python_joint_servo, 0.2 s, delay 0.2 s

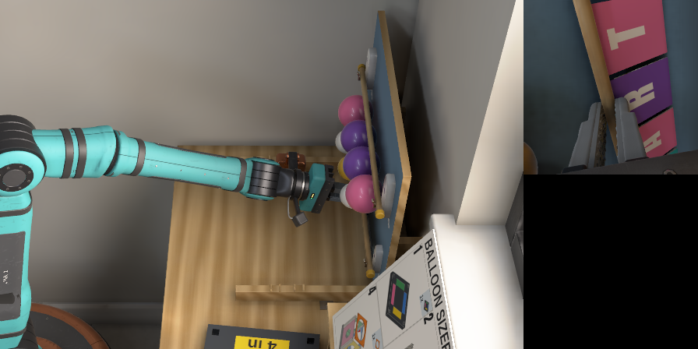R joints -4 7 114 -129 26 47, 883 -20 919, 93 -28 -24, -23 7 -97, 11. Camera 298 -1176 2358, 20 65 -73, 96 -29 1
arm.servo_j([-0.069, 0.131, 1.990, -2.244, 0.454, 0.815])
arm.gripper.move(0.011)

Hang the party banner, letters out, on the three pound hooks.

arm.servo_j([-0.070, 0.130, 1.992, -2.238, 0.454, 0.808])
arm.gripper.move(0.021)
